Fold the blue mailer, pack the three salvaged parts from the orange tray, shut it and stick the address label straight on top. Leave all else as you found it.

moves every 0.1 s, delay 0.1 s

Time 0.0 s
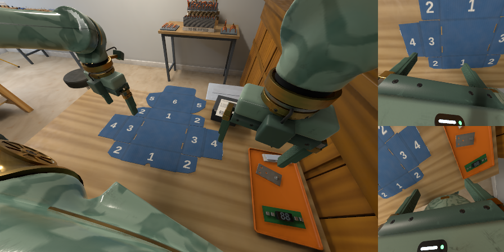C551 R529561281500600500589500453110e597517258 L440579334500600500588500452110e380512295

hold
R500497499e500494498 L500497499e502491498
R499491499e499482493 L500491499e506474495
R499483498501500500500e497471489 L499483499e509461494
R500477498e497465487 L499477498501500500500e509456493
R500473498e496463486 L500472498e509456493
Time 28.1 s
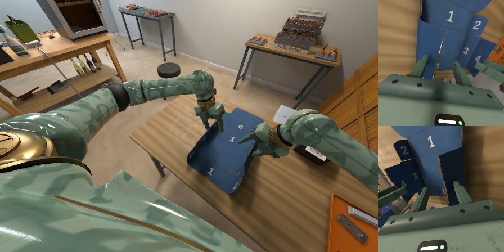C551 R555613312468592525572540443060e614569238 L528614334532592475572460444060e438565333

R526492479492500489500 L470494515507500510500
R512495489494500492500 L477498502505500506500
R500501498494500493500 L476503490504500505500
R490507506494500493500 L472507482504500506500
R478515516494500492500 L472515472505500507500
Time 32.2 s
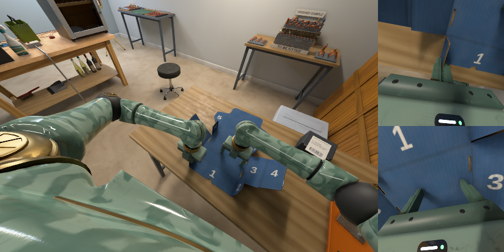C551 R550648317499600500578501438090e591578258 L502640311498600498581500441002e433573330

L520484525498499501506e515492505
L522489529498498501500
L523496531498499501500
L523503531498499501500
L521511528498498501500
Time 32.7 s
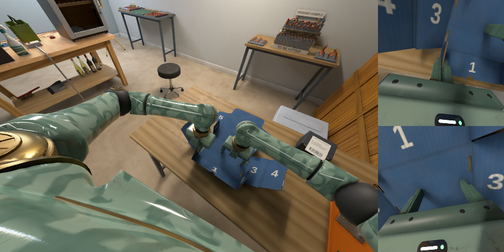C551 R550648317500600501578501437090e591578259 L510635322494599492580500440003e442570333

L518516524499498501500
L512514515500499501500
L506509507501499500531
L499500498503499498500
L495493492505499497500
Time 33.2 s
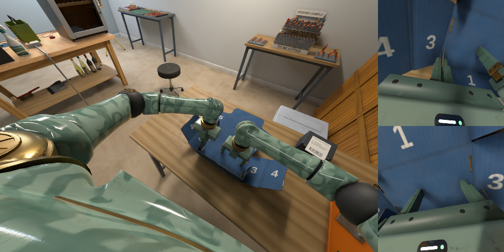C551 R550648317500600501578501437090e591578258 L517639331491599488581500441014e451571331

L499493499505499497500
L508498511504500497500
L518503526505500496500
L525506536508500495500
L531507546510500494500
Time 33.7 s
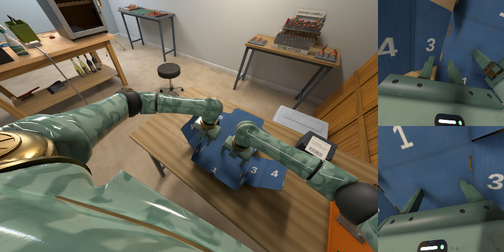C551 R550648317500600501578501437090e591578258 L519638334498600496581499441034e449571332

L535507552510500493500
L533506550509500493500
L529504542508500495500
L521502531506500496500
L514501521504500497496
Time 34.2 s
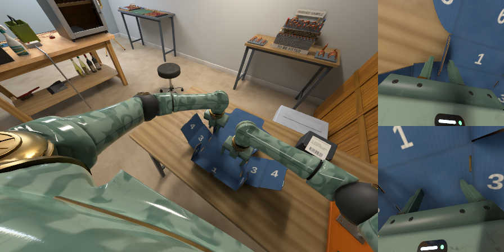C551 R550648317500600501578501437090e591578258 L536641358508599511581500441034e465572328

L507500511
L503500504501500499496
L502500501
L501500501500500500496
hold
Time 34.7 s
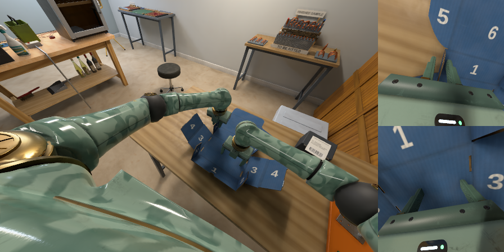C551 R550648317500600501578501437090e591578258 L540641363511598514581499441026e469572327

L500501500500500500496
L500501500
L500501501500500500496
hold
L501500500500500501496
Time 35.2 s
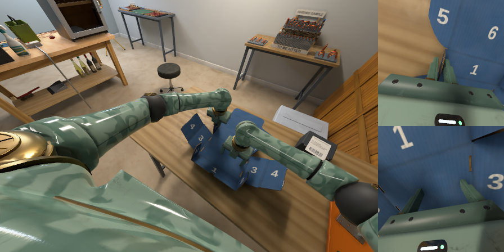C551 R550648317500600501578501437090e591578258 L540641363511598514581499441014e469572327

hold
L500500501500500500497
hold
L499500502500500500497
L499500502
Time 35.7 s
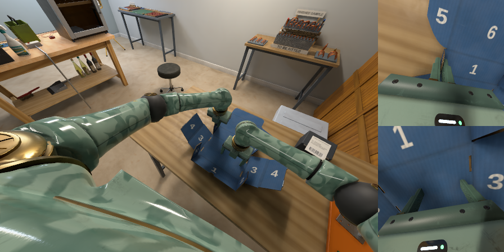C551 R550648317500600501578501437090e591578258 L540641363511598514581499441005e469572327

L497500503
L496497501
L494493497
L491487490501499501506
L487482483
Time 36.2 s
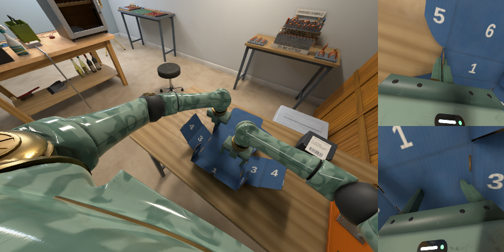C551 R549648317499600501579501439090e591578258 L539641362512598514581499441002e467572327

L483483476
L481488472
L480497469
L480504468
L482512470
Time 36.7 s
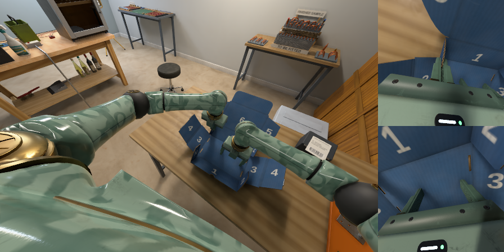C551 R549648316499600500580501440090e591578258 L531635351512598516582500442003e453572331

L486517475497501502506
L491515484
hold
hold
hold
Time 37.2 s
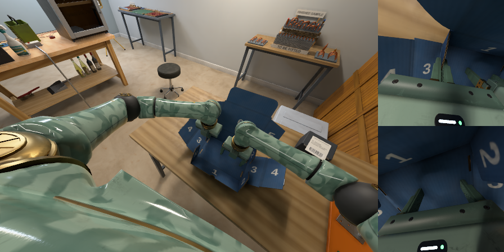C551 R549648317499600500580501440090e591578258 L524639342511598515582499442003e447575330

L501504498499501501500
hold
hold
L498506492498493501500
L496509487497484501500
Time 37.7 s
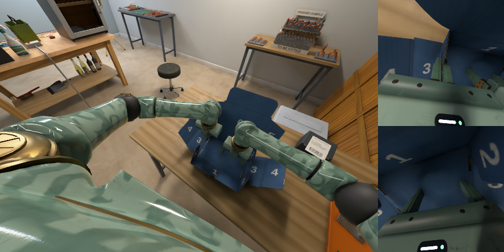C551 R549648317499600500580501440090e591578258 L524639342511598515582500443002e447574330

L499515485497480501507
L502519488497480500500
L504522492497482500507
R503508498499501499500 L504521495498484500500
R500490495499497499500 L502520499499490501500
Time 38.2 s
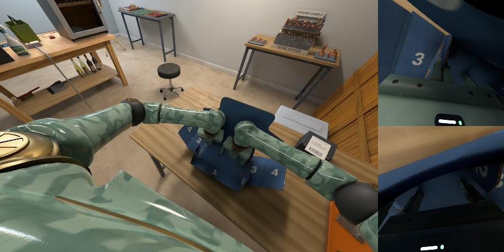C551 R549648317499600500580501439090e591578259 L525645336506599516596499471003e451578328

R495469489500493499500 L500519500
R486457481500494500500 L498513500
R480461471500498500500
R476475463501500499500e510491498
R473486458502500498500e505497498
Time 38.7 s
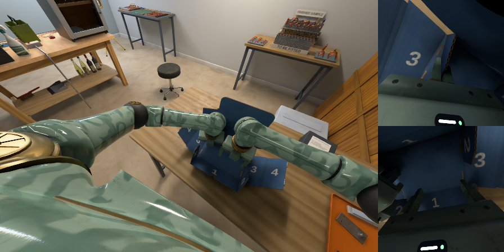C551 R543633307500600501584501445090e597571258 L526649336505599516597499477003e452580326

R470494453504500497500e499501500
R466500448505499496500e494504503
R475511453505499495500
R486521461505499496500
R497529475
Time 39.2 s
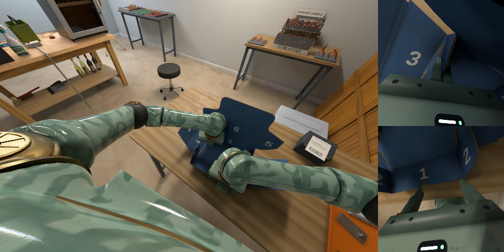C551 R530634282507599510584500445090e596573258 L526648336505599516597499476003e452580327

R505530489
R510518504
R511502515
R512489519498500501500
R512483519496500503500
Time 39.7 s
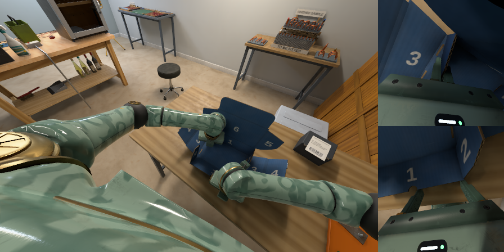C551 R533642281508599511584500445090e597579253 L526648336505599516597499476003e452580327

R513483522495500504500
R515487524495500503500
R516492525494501503500
R516496524495501503500 L498509500501499501500
R511498517497501502500 L498508500507499499500
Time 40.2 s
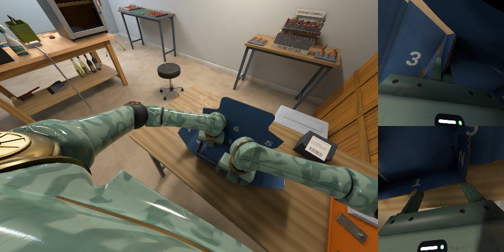C551 R539635291502600503584500446090e601572254 L526648336505599516597499477003e452580327

L498508500515500497500
L497508499520500497500e495508495
L498508498519500496500
R500500501500500500500 L498508498512500497500
hold
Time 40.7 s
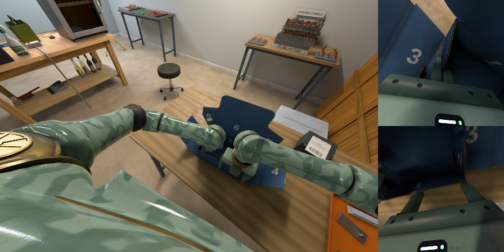C551 R541635295500600500584500445090e601571254 L526648336509591541597501477003e451582325

hold
hold
R503497493500501500460
R506494483500501499460
R514491469500500498460
R523488460500500497460e526492475
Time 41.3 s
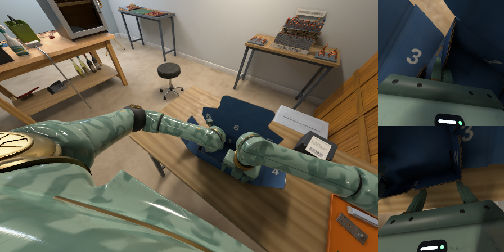C551 R542634292500600500584500445073e603570252 L526648336509590542597501477003e451582325

R535486458501500494460e530488469
R544486461501499490481e529482468
R550487465500499489500e527480465
R553489469500499489500
R555492479500499491500
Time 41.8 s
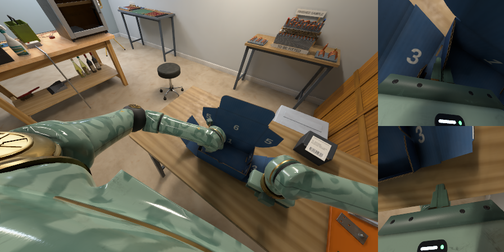C551 R561627271512599502584491446000e618562236 L526648336509590542597501477003e451582325

R555496491500500493500
R550499511
R543501529
R534501543
R525501548
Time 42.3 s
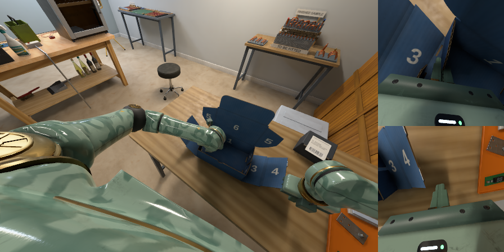C551 R586625269522598503583483446000e626556219 L526648336509590542597501477002e450582325

R516500540
R506499529
R488493524
R472487523501499501520
R469481519504499505500
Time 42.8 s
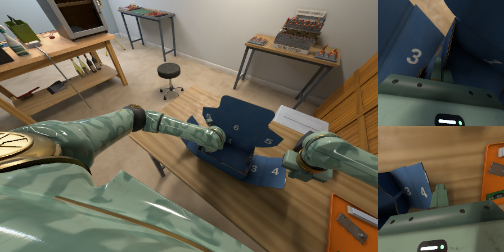C551 R594624290522598502583483446000e622556230 L525648336509590542597501477002e450582325

R474479515507498511540
R478482513509498515528
R479488513510497516522
R476495516510497516500
R472502518510497516500
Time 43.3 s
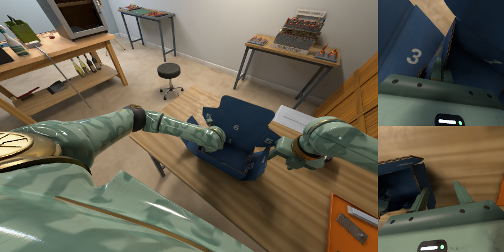C551 R580615298503599515586505448064e622556232 L526648336509590542597501477002e451582325

R471514517509498516500
R473524513509498515500
R479530510508498513500
R483531508507498511500
R483523509505499507500
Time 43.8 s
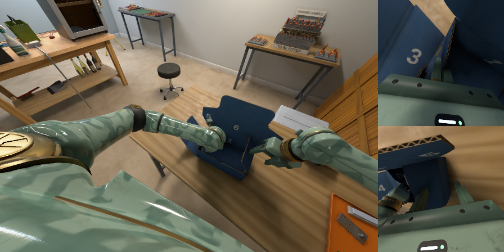C551 R567623306476592530582536455064e619567228 L526648336509590542597501477002e451582325

R481514510
R483507509498500497500
R488507507495501492500
R494510504491502486500
R497514502489503482490
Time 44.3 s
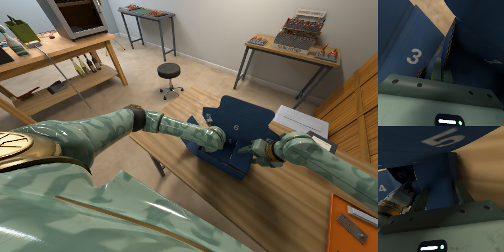C551 R559630311474591531581538456064e614573234 L526648336509590542597501477002e451582325

R500517502488503480500
R500519501489503482490
R503522499490503484500
R504524497492502487495
R508523496494502490500
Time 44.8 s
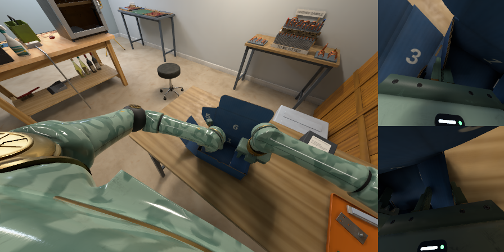C551 R561638311508599511585499448047e604570252 L525648336509590542597501477003e451583325

R509520495496502493490
R507512496498501496491
R503509498499500499490
R503507498
R504506497499500499490
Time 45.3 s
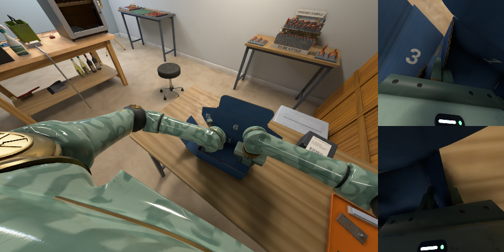C551 R563643309518598506584488447035e601572254 L526648336509590542597501477003e451583325

R503506498499501499490
R503505498500500500490
R502504498500500501490
R502504498500500502490
R501503498500500502492
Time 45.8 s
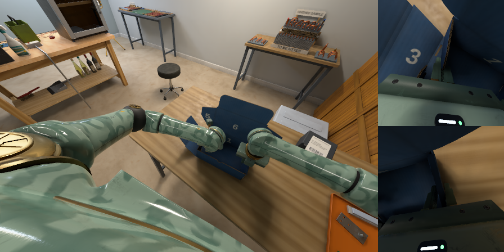C551 R564643309514599509585493447019e604572251 L525648336509590543597501477003e451583325

R501503499501500503500
R501503499500500502500
R501502499500500501500
R501502499499501500497
hold
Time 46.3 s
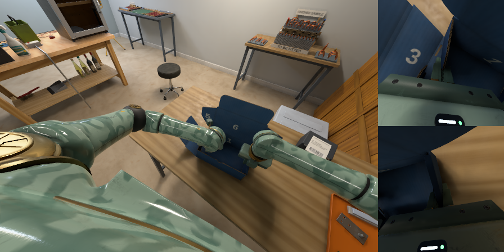C551 R565643308507599513586501448009e606573247 L525648336509590542597501477003e451583325

hold
R500503500504501497505
R500504502508501495500
R501506503511501493500
R504504505513500492500
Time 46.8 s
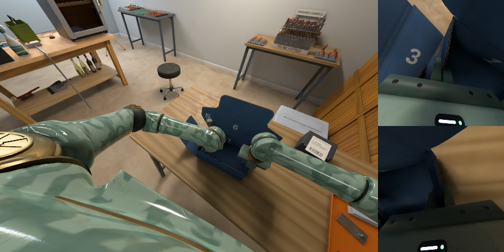C551 R564644309511598518585500448014e606574246 L525648336509590542597501477003e451583325

R503504504510500494500
R502504503506500496494
R501504502503500498500
R500504501
R500508501
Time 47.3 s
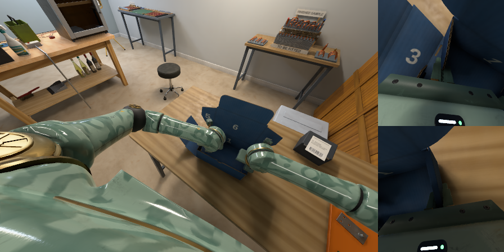C551 R565646311519593532586500448009e606577244 L525648336509590542597501477003e451583325

R500511501
R500515500
R500516500
R500516500
hold
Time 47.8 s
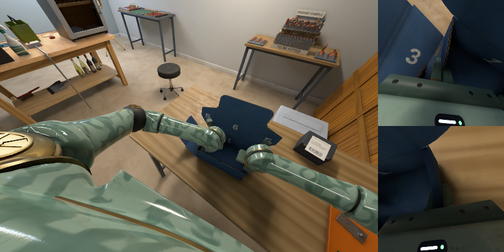C551 R566647311519593532586500448009e606577244 L525648336509590542597501477003e451583325

hold
R500513500
R500510501
R500506501
R500505501
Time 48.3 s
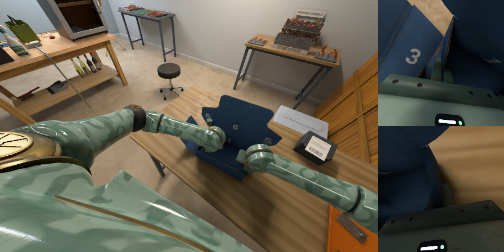C551 R566647311519593532586500448009e606578244 L525648336509590542597501477003e451583325

hold
hold
L500509498500500498523
hold
hold
hold
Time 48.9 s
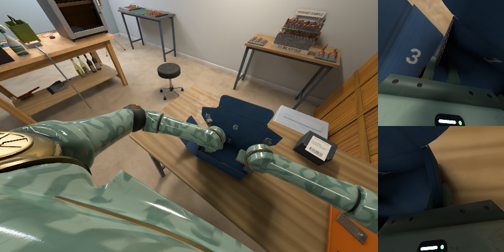C551 R566647311519593532586500448009e606577244 L525648336509590542597501477025e451582325

L498500501497500499500
L494483505491502501500
L491466508487506502500
L490457504485510503500
L489457501486513504500
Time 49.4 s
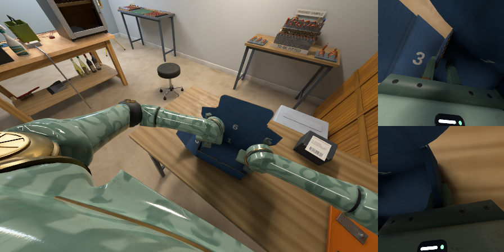C551 R565647310519593532586500448009e605577244 L523641337508595531596500473026e447577328

L488459499488514504500
L481462504492512506474
L469463513498507508500
L459470521503504510500
L454481526505503511500
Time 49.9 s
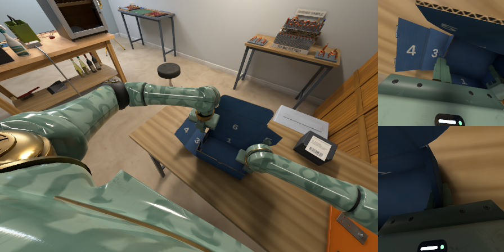C551 R565647310519593531586500448009e605577244 L513619339503599515589504454000e439563335

L453492528504503509500
L453499528502501505500
L460507524
L473516516500500501500
L487523508
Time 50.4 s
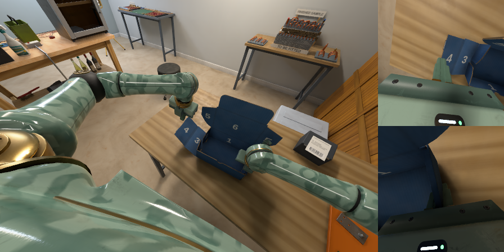C551 R565647310519593531586500448009e606577244 L490615353493598520586516452000e422557333

L497526502
L506521497
L512513493
L518501490
L524490487
